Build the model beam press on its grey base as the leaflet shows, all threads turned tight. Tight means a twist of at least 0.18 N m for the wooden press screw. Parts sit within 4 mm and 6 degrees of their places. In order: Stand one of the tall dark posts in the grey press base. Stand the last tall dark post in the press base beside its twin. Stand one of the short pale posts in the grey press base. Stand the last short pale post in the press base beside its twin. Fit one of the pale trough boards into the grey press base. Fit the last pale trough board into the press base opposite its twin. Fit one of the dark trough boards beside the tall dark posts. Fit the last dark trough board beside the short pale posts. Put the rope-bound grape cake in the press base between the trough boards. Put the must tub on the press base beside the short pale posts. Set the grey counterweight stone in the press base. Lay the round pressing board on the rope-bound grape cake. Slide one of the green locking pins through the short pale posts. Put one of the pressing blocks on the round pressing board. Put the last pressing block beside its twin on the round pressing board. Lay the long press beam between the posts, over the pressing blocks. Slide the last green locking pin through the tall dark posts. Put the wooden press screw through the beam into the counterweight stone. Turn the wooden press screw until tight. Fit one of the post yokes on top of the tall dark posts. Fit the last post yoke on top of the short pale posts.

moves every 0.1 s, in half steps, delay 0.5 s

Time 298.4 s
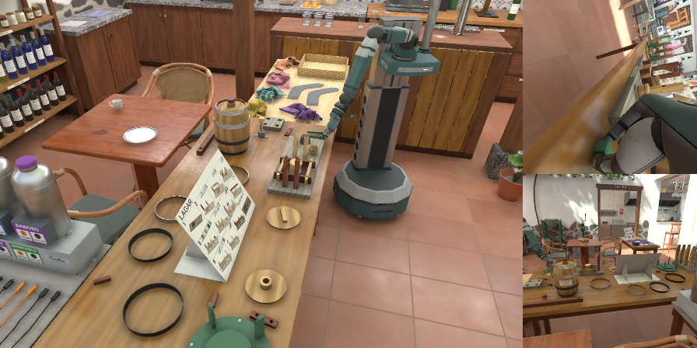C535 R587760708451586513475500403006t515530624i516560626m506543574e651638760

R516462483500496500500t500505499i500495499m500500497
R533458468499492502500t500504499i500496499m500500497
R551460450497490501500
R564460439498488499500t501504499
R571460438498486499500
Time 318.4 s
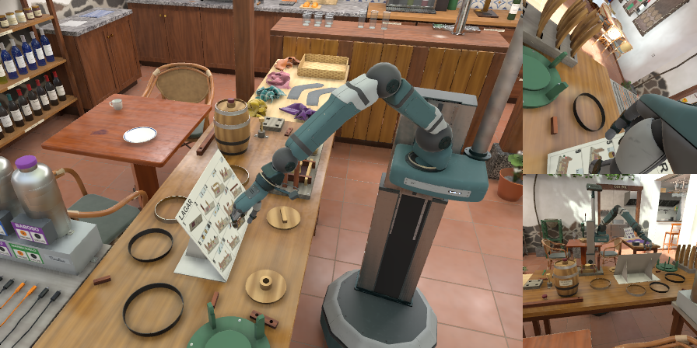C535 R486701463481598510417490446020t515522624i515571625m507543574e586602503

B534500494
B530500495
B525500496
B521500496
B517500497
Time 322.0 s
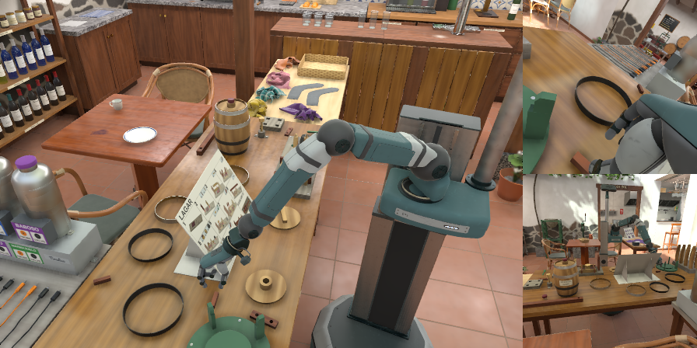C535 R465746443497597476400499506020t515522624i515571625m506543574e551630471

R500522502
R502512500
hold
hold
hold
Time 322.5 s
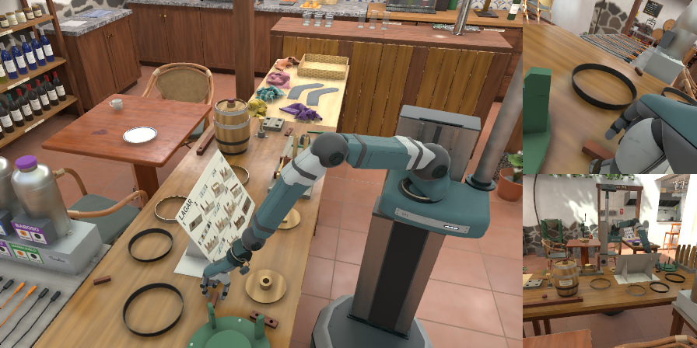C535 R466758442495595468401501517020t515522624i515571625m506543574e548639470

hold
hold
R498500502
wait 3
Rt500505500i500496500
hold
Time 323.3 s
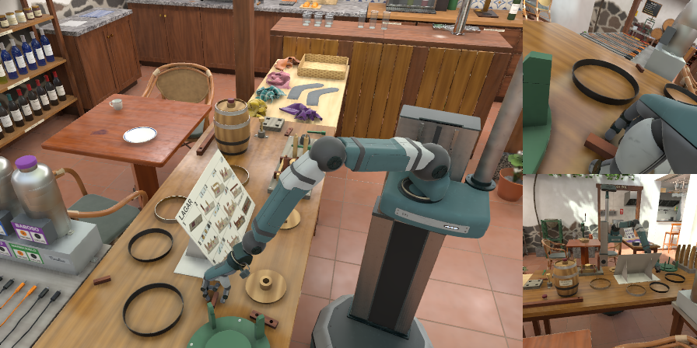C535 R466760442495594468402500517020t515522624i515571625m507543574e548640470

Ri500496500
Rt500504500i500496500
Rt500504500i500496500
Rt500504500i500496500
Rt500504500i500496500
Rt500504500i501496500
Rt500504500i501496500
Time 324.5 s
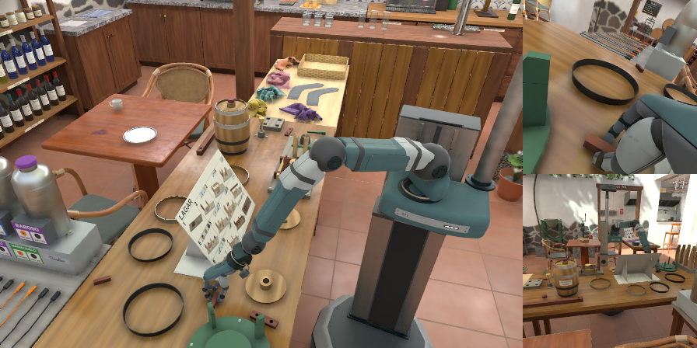C535 R466760443495594468402500517004t515533624i516562625m507543574e548640470

R500492500i503484494m500500497
R500478500i503484494m500500497
R502460500t502516494m500500497
R500442500m500500497
R500424502
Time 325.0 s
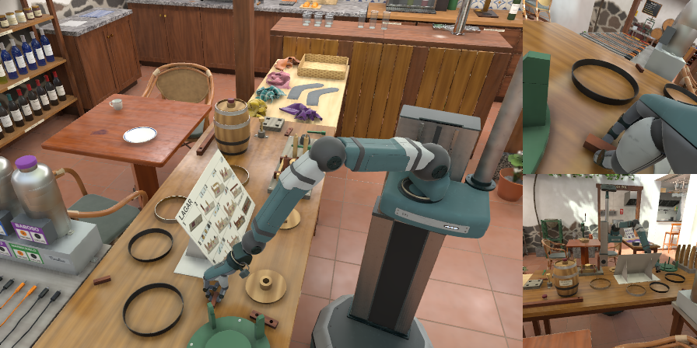C535 R466760443495594468402500517001t515536624i516559625m507543572e548640470

R500408504500500500500m500500497
R502406520500504500500
R506414544500508500500m500500497
R510428568500510500500
R512444584500514498500
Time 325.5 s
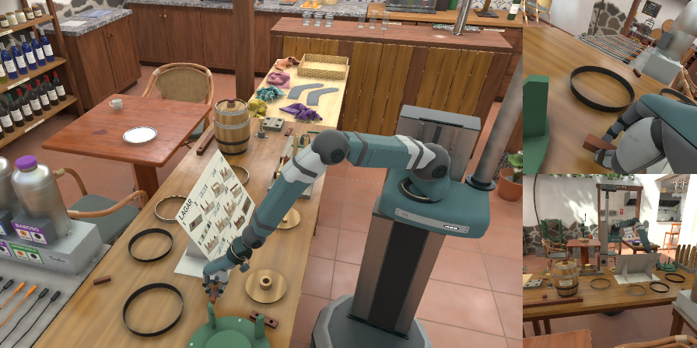C535 R466750443494594468402500517000t515536624i517559625m507543568e551630471

R516458592500516498500m500501499
R520466596500516498500
R524468596500516500500
R528466596500516500500
R530466596502516500500
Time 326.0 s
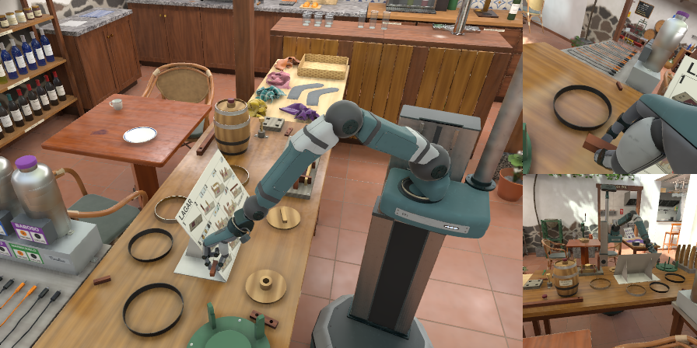C535 R467727454492594468403500524000t515536624i517559625m507543564e559612479

R534466596502516498500
R538466592500518498500
R540466590500518500500
R538470580500516500500
R534474566500512498500
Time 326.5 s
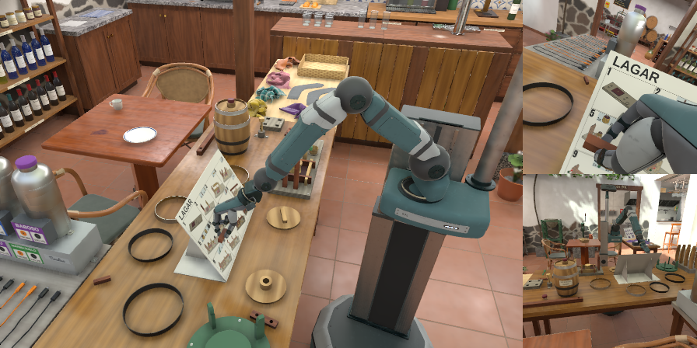C535 R473717480487594469408500539001t515536624i517559625m507544563e566601490

R522484544502508498500
R510492520t503516495m500501499
hold
hold
hold
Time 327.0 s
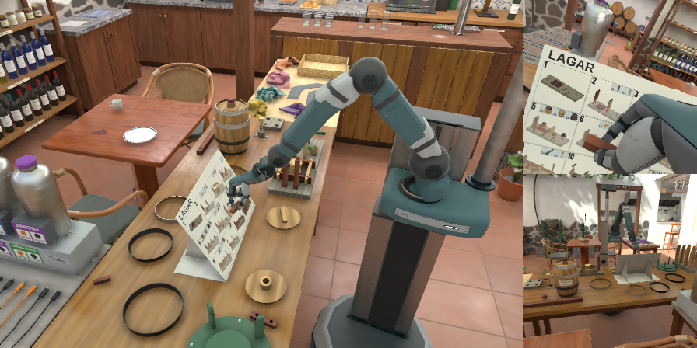C535 R484709503483594471415500553001t515536624i517559625m507544563e576592498

B501500498
B505500491
B512500480
R498502500 B518499468
B523499458
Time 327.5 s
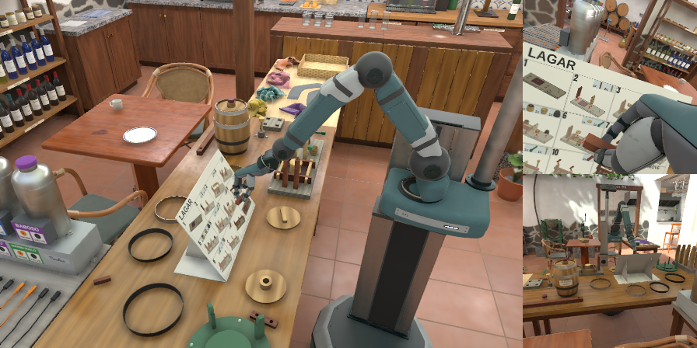C535 R486707507483595472416501555001t516536624i517559625m507545562e577592499

B528499451
R500500500 B533498444
R500500500 B537498435
R500500502500502500500 B540497430
B542497427
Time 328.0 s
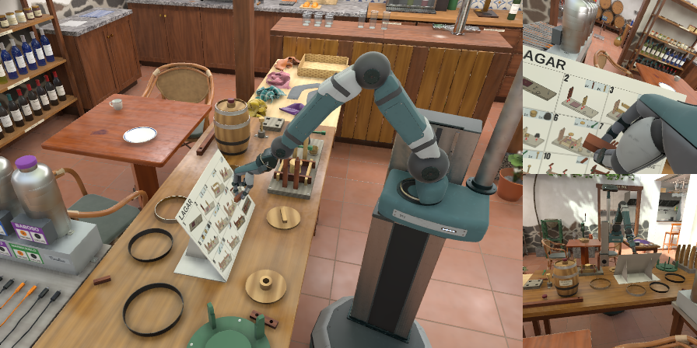C535 R484707513481595474421501561001t516536624i517559625m507545562e574592498

B544497424
B545497423
B545497421
B545497422
B543497425
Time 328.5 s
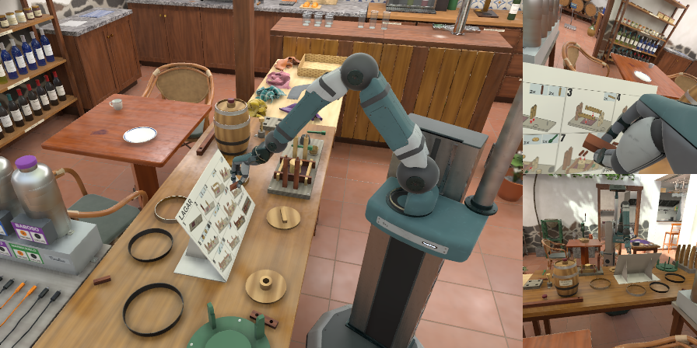C535 R480707532475595479438501578001t516536624i517559625m507545562e564592496

B540497429
B537497436
R501500502t504516494 B533498444
R500500500 B528498452
B523498459
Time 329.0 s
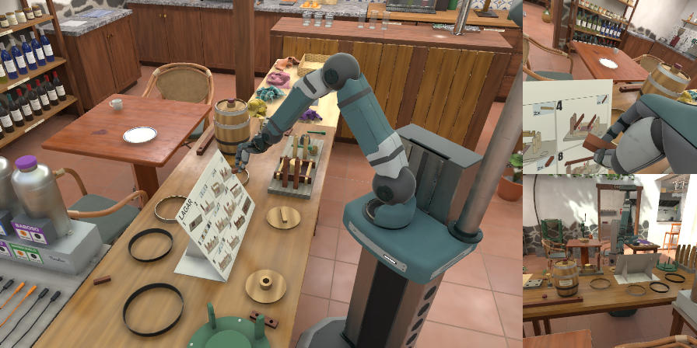C535 R482707555470594487463501593001t516536624i517559625m507545562e551592496

B518499469
R500500500 B512499480
B506499490
R501498498
R501498498500500500500t501516494
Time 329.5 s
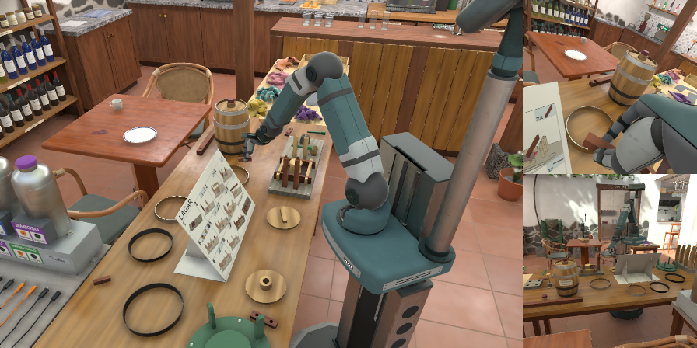C535 R488707573468595495485501599001t518536624i517559625m507545562e543592499

hold
hold
R528508528500508500500 B500500500
R558514558500516500500
R575518569500518500500
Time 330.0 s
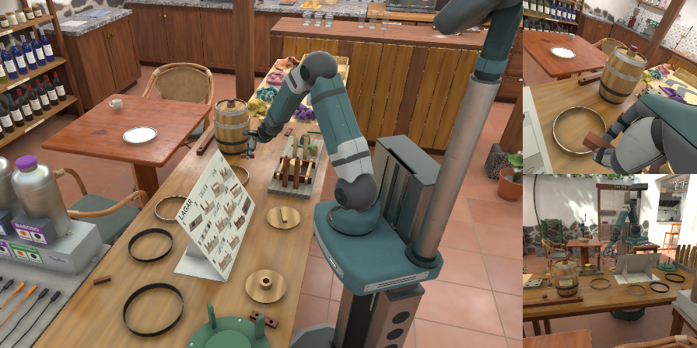C535 R489707576467594496490501599001t518536624i517559625m507545562e541592499

R581518569500520500500
R585518567500520500500
R590518563501520498500
R593518560503518500500
R595518557503518500500
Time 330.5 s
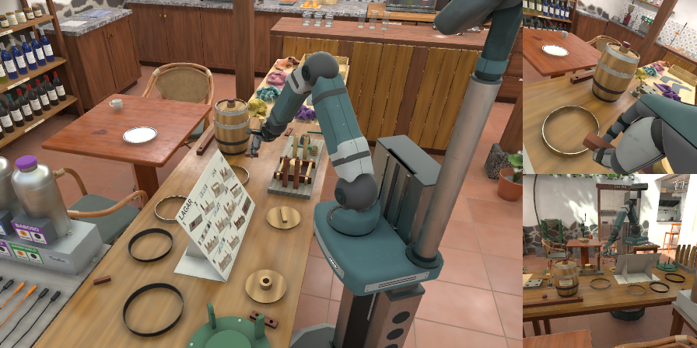C535 R497709584467594498497501600001t518536624i517559625m507545562e544594505

R596520553500520500500
R594526549500518500500
R584542540501516498500
R567560529501512498500t500516494
R540566515
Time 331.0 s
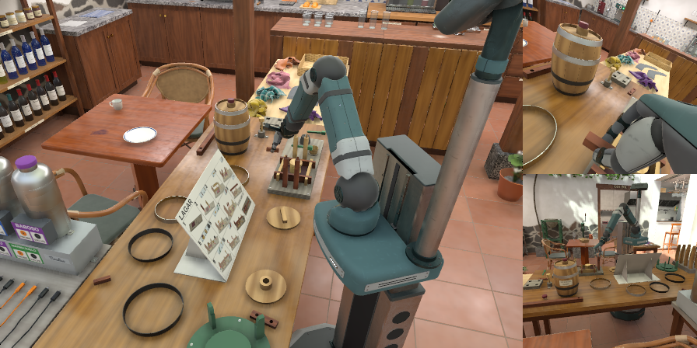C535 R520714601467594505515501599001t518536624i517559625m507545562e552600514

R515562504
R504536501
hold
hold
R501500498
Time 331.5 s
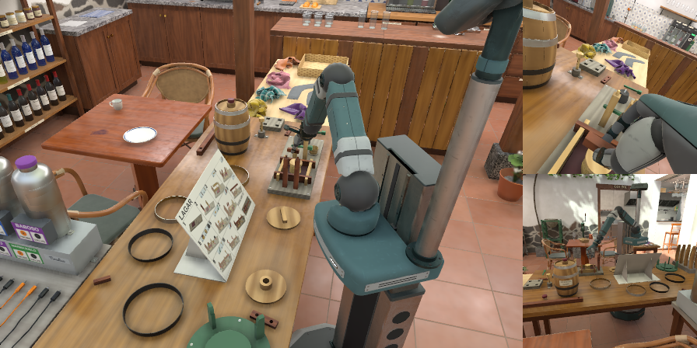C535 R541726612469595509529501596001t517536624i517559625m507545562e559610524

hold
R498510499503496497500
R500520497504492495500
R500524500504494495500
R500522500
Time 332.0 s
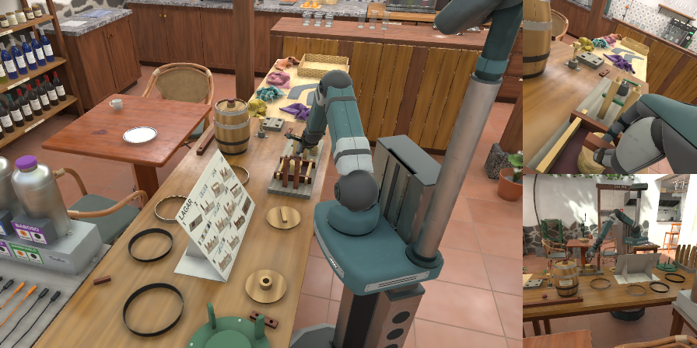C535 R542732612469595509529500596001t517536624i517559625m507545562e559614526

hold
R500502500
R500500500
hold
hold
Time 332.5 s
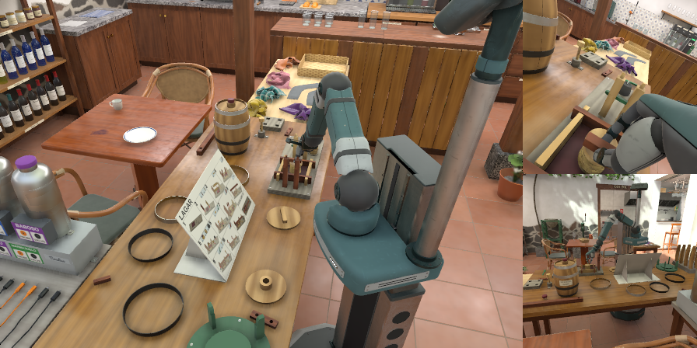C535 R542737612471595510525497597001t517536624i517559625m507545562e559617528

R500500500499502502500
R501502498
R501506498500502503500
R500508500
R500506500500500500500
hold
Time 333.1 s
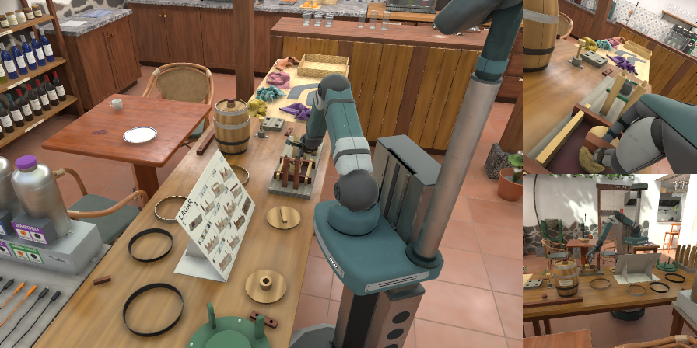C535 R542738612471595510526498597001t517536624i517559625m507545562e559617528

hold
hold
Rt500508497i500491497
Rt500501500i500499500
Rt500498500i500502500
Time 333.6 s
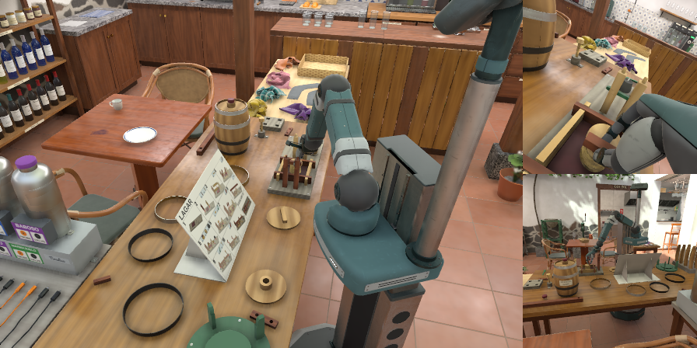C535 R542739612470595510527498596001t517536624i517559625m507545562e559618528

Rt500497500i501504500
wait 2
Rt500497500i499500500m500499505
Rt499497500m500498507
R500494500i498500500m500499508
R500482500i499501500m500500506
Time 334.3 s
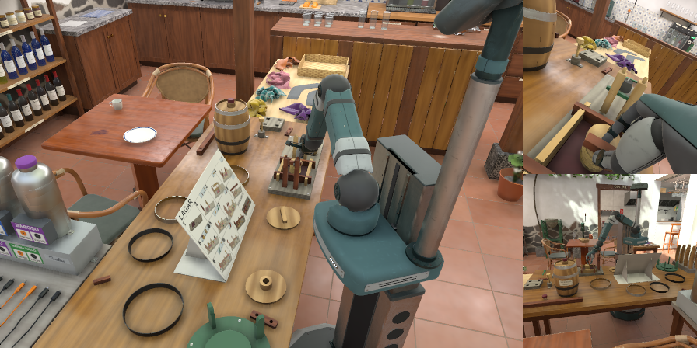C535 R542739612470595510527498596006t516533624i517563625m507545562e559618528

R500470500m499500505
R500464500m499500502
R501470498m500500502
Rm500500501
hold
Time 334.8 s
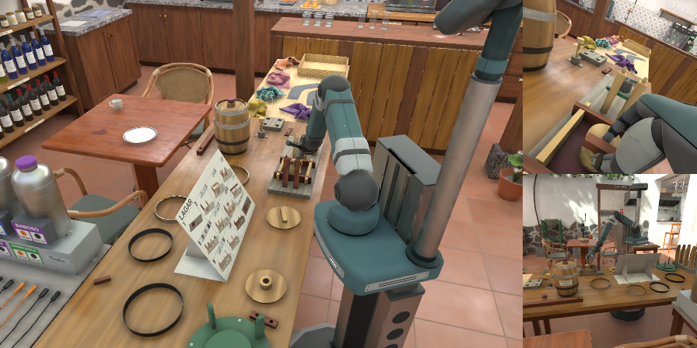C535 R542738612470595511527498596009t516530624i515564625m507543570e559617528

hold
hold
R497506503497496497500t500498500i500502500
R496516505494492495500
R497524503494494495500
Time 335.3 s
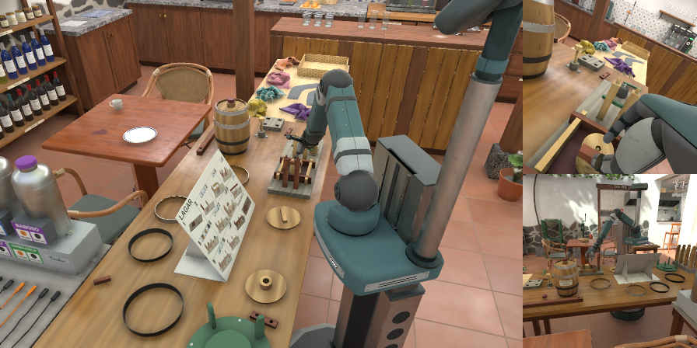C535 R542732612470595511527498596010t515529624i515565625m506543574e559613525

R499526502
R501524498
R501518498
R500510500
hold
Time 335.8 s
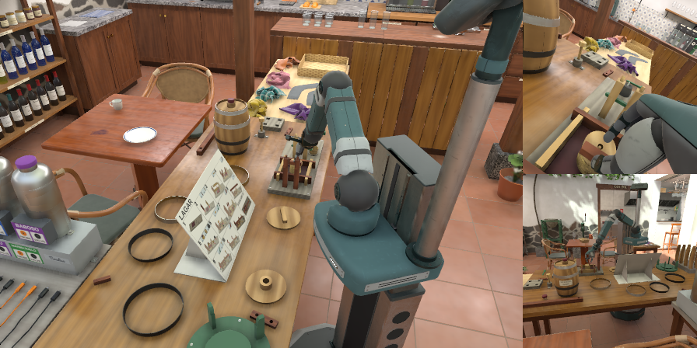C535 R542735612473596506524500597012t515528624i516566625m506543574e559615527

hold
hold
Rt500505500i500496500
hold
Ri500496500
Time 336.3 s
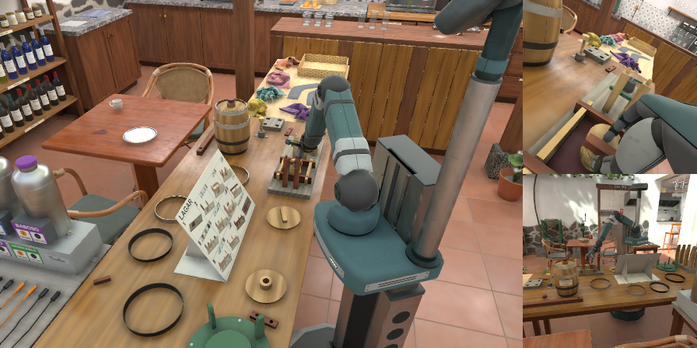C535 R542739612473596506523500597012t515528624i516566625m506543574e558618528

Rt500504500i500495500
hold
Rt500504500i501495500
Rt500503499i501496499
Rt501509497i502490496m500500497
Rt501516494i502484493
Rt501517494i502484494m500500497
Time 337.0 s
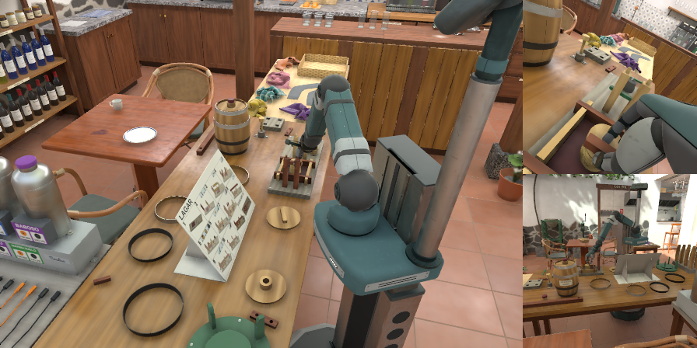C535 R542739612473596506524500597004t515533624i516561626m506543574e558618528

R500496500t502517494m500500497
R500490500i503484494m500500497
R500488500m500500497
Rm500500497
hold
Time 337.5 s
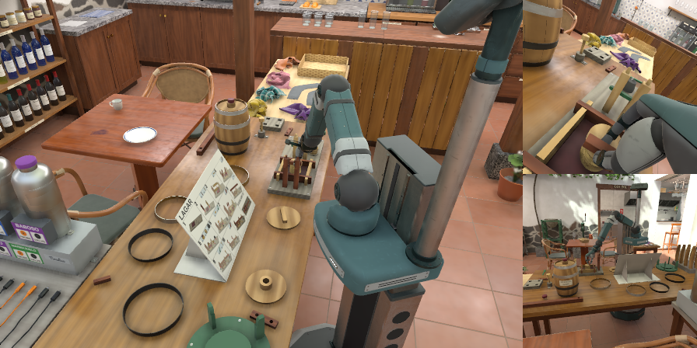C535 R542739612473596506524500597001t515535624i516558625m506544572e558618528

Rm500500497
hold
R500496500m500500497
R500490503502504504500
R499494504
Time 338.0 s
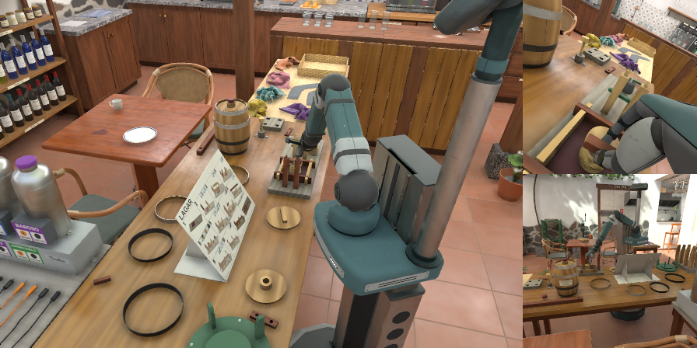C535 R542737612473596506524500597001t515535624i516558625m506544567e559617528

R500506503m500501499
R500512500
R500506500502502501500
hold
R500500500500500500500
hold
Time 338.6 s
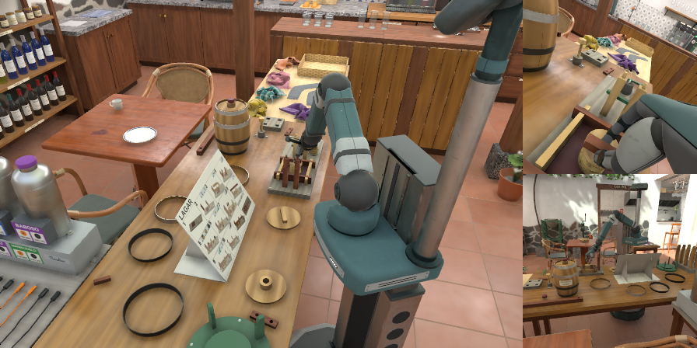C535 R541736613472596507525500597001t515535624i516558625m506544563e559617528

hold
R501500498499502502500
R501500498500504503500
R503500500500504503500
R503500500497504503500
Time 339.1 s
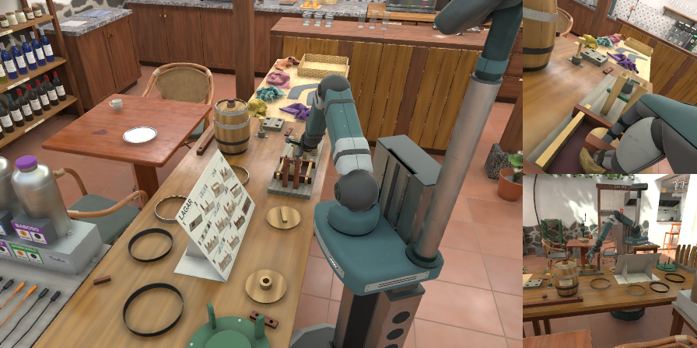C535 R541738613471595508526500597002t515535624i516558625m506545563e559618528

hold
hold
hold
hold
R501502498502500501500
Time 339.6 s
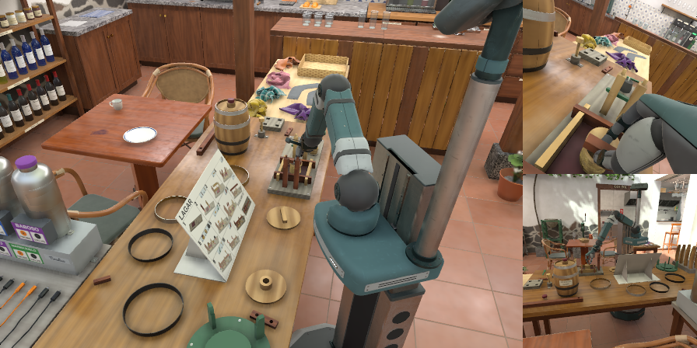C535 R542738613470595508528501596002t515535624i516558625m506545563e559618528

R501506498t503517494
R500510500500500500500
hold
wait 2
Rt502513496i501488496
Rt501504499i501496499
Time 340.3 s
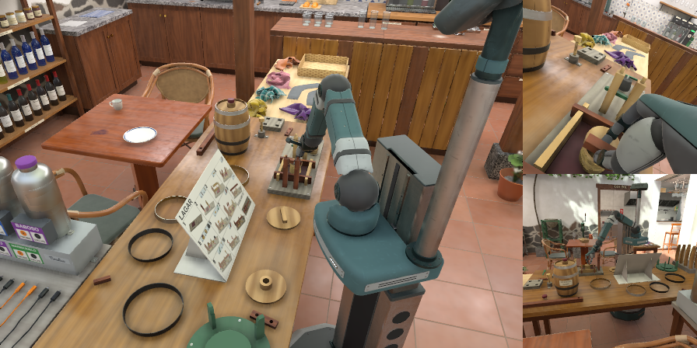C535 R542739613469595508529501596002t516535624i516558625m506545563e559618529

Rt500499500i500501500
Rt500497500i500503500
Rt500497500i500503500
hold
Ri500502500m500500502
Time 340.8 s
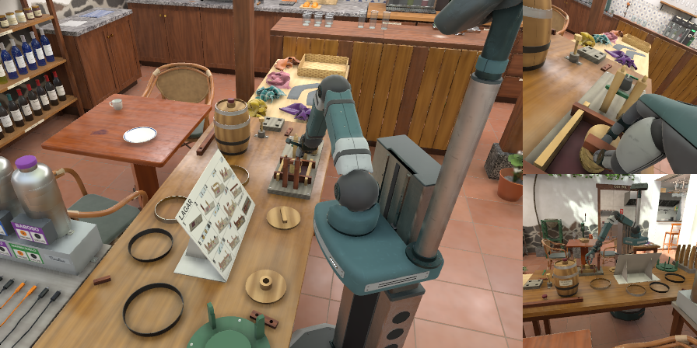C535 R542739613469595508529501596002t516535624i516559625m506545563e559619529

Rt499499500i499502500m500497504
R500498500t499498500m500500505
R500488500m500500504
R501476498m500502505
R501466498m500500506
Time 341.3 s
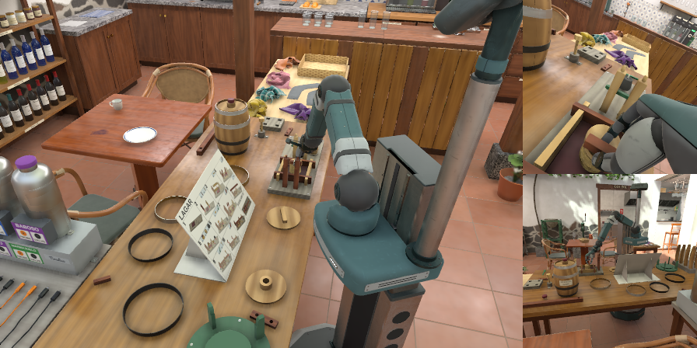C535 R542739613469595508529501596008t516531624i516563625m506545563e559619529

R500464500
R498478499m500499503
hold
R500500500
hold
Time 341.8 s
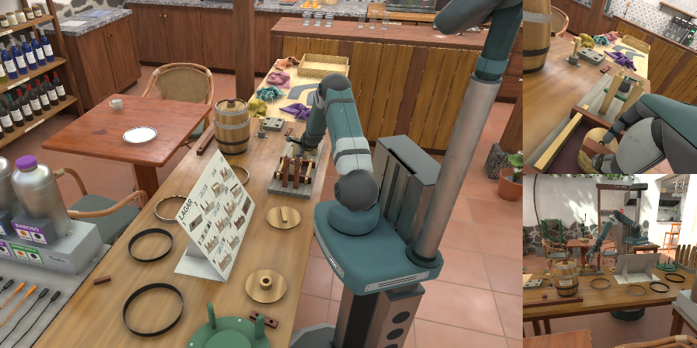C535 R542734613469595508529501596010t515530624i516564626m506544571e559615527

R500494500t500494500i500506500
R500468500t500482500i500518500
R500438500t500474500i499526500
R500412500
R500398497i500510499
R498392499
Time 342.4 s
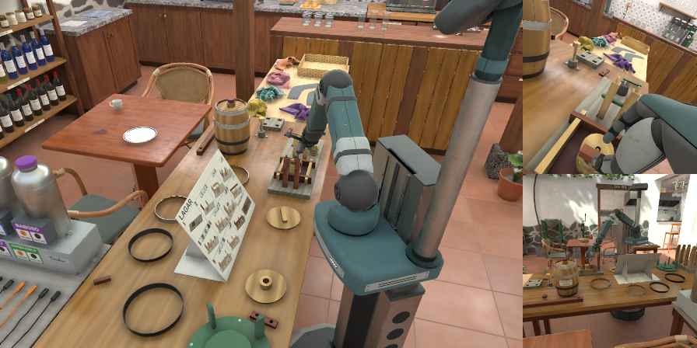C535 R542732613469595508529501596010t515529624i515565626m507543574e559613525

R497392500
R482396500500496500500
R463408498500490497500
R434434495501480493500
R407462491502472491500
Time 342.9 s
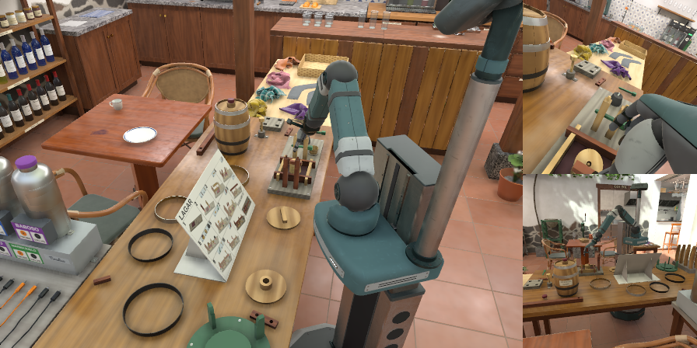C535 R542711613469595508529501596049t515503624i515591625m507543574e560600515

R394482488502470491500
R389494484502470491500
R388500478502470491500
R389500474504470493500
R390500470504470493500
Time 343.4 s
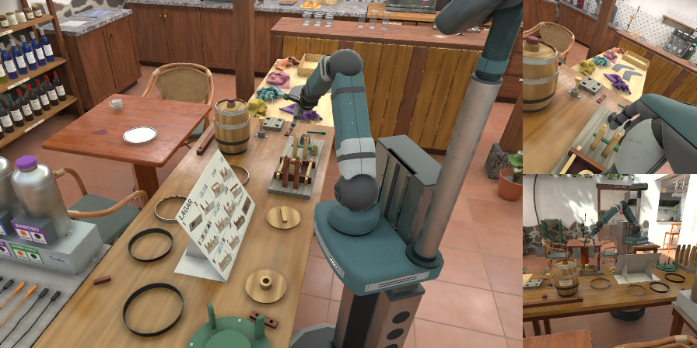C535 R532688612472596506519500598051t515502624i515592625m507543574e557592506

R391502465504470493500
R394500462505470491500
R395500458505470491500
R396500454505470494500
R396500451505470494500
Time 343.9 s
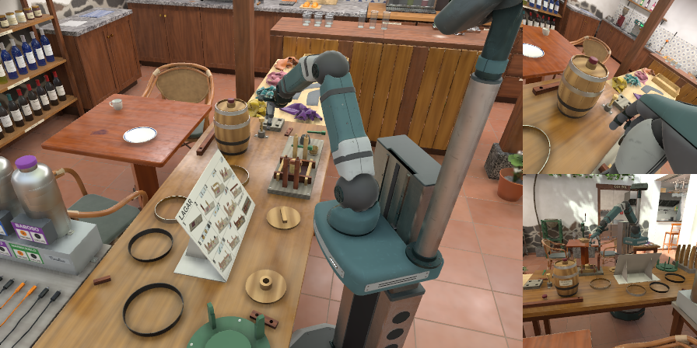C535 R503686607479598501490497599051t515502624i515592625m507543574e547594505

R398498448505470494500
R402498443505470494500
R404500440505470494500
R406502438505470494500
R408508435505472494500
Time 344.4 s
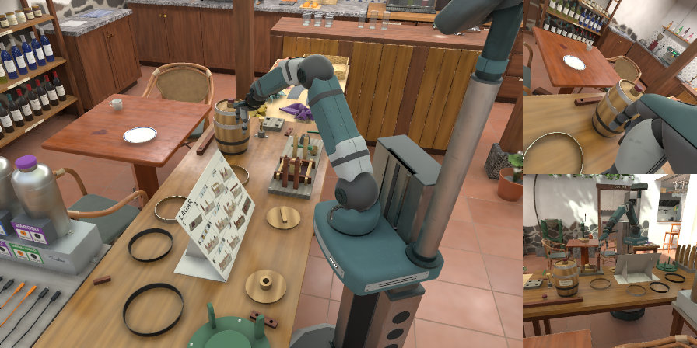C535 R475687596487599500462495592051t515502624i515592625m507543574e536596503

R417520437507474495500
R438550449505480497500
R460574467503486497500
R480578484
R492564494
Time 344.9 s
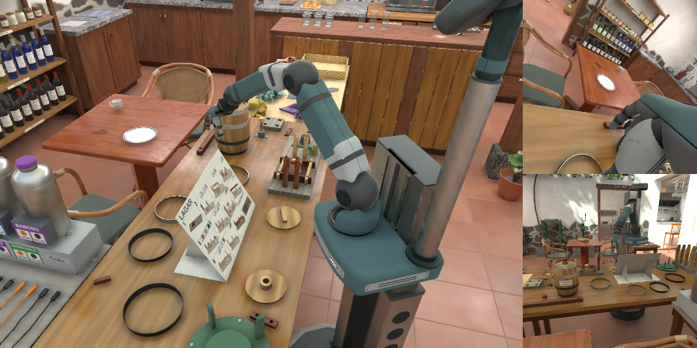C535 R450687581494600503437494577051t515502624i515592625m507543574e526599499

R500536497
hold
hold
hold
B504500501
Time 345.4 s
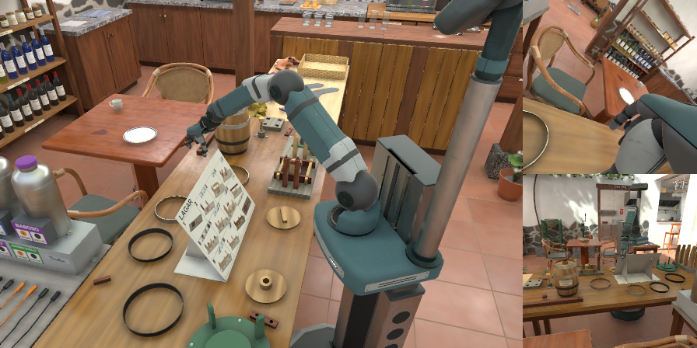C535 R438702571496600505427494568050t515502624i515592625m507543574e518607500

B515500502
B526500503
B527500504
B517500503
hold
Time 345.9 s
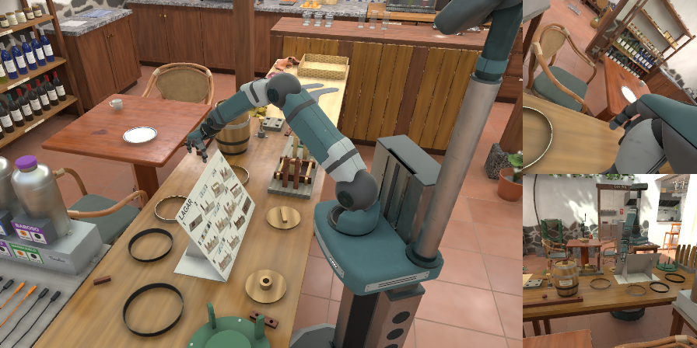C535 R438705571496600505427494568051t515502624i515592625m507543574e517607500

hold
hold
hold
hold
hold
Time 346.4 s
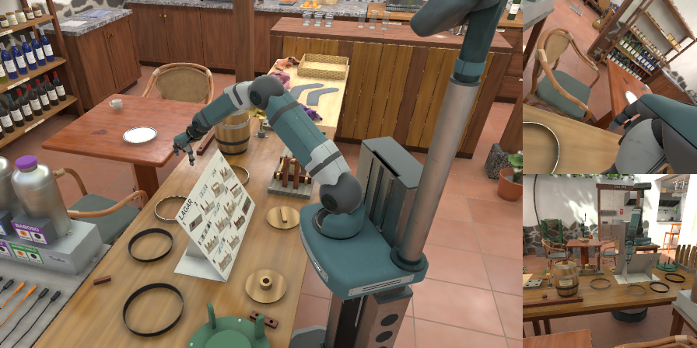C535 R427705567496600505426494567050t515502624i515592625m507543574e507607497

hold
hold
R472516474503490497500
R444530448505480497500
R430536434507476495500
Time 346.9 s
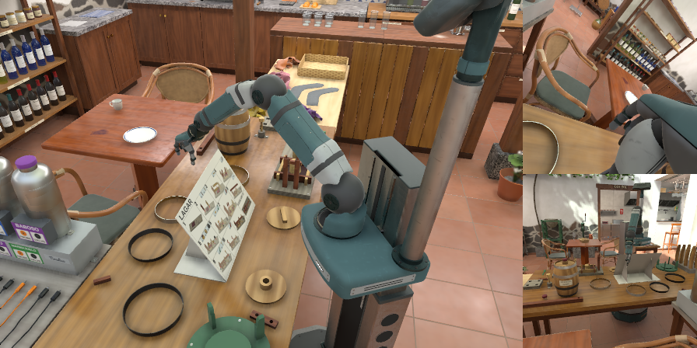C535 R427705567496600505426494567050t515502624i515592625m507543574e508607497

R432538428507474495500
R434538426507474495500
R435538422505474497500
R436540418507474498500
R439538418507474498500
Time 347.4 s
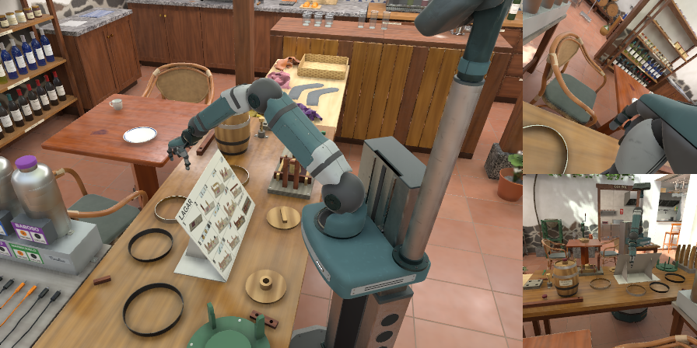C535 R418711558498600507418494558050t515502624i515592625m507543574e502611495

R441536417507474498500
R443538416507474498500
R445538413507474498500
R449538411507476498500
R452536411507476498500
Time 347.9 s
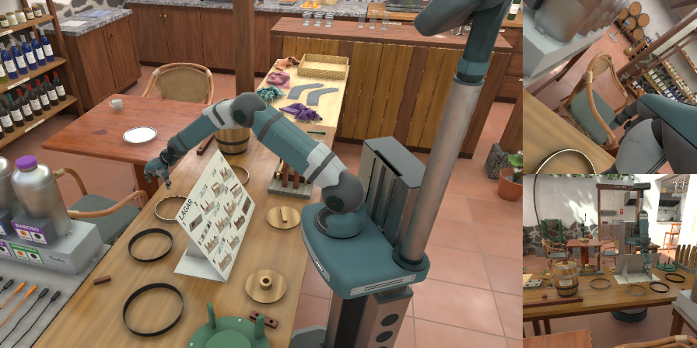C535 R401721538499599514407494536050t515502624i515592625m507543574e492619488

R455536410507474498500
R458538407507474498500
R459536406507476498500
R463536404507476498500
R466536404508476499500
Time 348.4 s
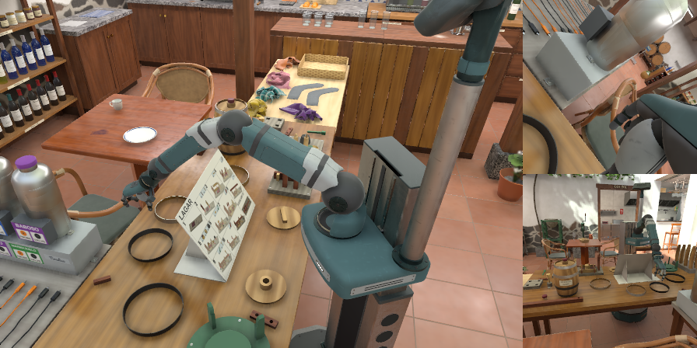C535 R386731515498598520401495512050t515502624i515592625m507543574e483628479

R469536403507476501500
R471536403507476501500
R474536403508476499500
R477534406508476499500
R483528418506480499500
